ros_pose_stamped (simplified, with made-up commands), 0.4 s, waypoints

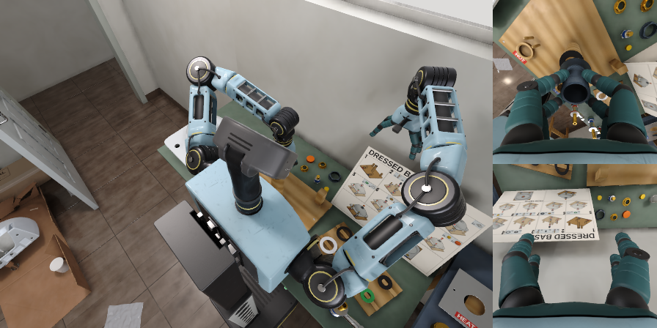R 555 -127 393, 0 0 -100, 0 100 0, 112, tips 19 -66 131, 19 66 131, -19 66 131, -19 -66 131. L 296 113 276, 1 0 -100, 81 -59 0, 16, tips 19 17 129, 19 -15 129, -19 -15 129, -19 16 129. Base. Camera -105 -226 1013, 34 47 -81, 74 -66 -7
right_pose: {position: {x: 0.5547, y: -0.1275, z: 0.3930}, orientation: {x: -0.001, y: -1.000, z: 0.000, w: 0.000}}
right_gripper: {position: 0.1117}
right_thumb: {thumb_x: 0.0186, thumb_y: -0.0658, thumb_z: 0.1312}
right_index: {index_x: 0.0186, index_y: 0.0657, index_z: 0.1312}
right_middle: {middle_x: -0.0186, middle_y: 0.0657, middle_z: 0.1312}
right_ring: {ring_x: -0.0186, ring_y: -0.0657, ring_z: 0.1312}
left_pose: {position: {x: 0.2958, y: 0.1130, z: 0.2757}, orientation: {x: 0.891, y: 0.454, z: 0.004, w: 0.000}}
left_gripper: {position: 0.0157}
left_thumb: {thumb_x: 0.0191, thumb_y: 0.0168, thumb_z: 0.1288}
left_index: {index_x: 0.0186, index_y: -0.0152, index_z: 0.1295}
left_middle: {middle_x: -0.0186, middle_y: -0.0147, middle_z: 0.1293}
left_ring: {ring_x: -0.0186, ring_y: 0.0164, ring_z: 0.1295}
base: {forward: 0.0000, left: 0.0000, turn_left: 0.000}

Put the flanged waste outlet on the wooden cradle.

right_pose: {position: {x: 0.5550, y: -0.1278, z: 0.3928}, orientation: {x: -0.001, y: -1.000, z: 0.000, w: 0.000}}
left_pose: {position: {x: 0.2906, y: 0.1125, z: 0.2735}, orientation: {x: 0.893, y: 0.451, z: -0.003, w: -0.001}}
left_gripper: {position: 0.0008}
left_thumb: {thumb_x: 0.0181, thumb_y: -0.0018, thumb_z: 0.1202}
left_index: {index_x: 0.0186, index_y: 0.0158, index_z: 0.1111}
left_middle: {middle_x: -0.0186, middle_y: 0.0158, middle_z: 0.1119}
left_ring: {ring_x: -0.0186, ring_y: -0.0153, ring_z: 0.1107}
base: {forward: 0.0005, left: 0.0005, turn_left: 0.000}
